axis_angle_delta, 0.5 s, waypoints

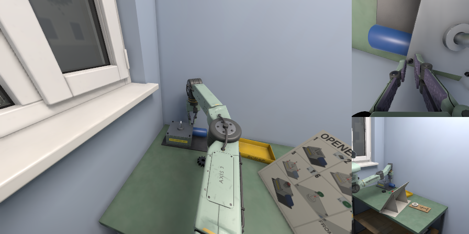R 913 126 101, 6 0 -100, -33 94 -2, 16. Base. Camera 242 27 535, 82 26 -51, 30 -95 0

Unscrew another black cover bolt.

position: 0.0 -0.4 0.0; rotation: 0.06 -0.01 -1.00 40.7
base: 0.0 0.0 0.0
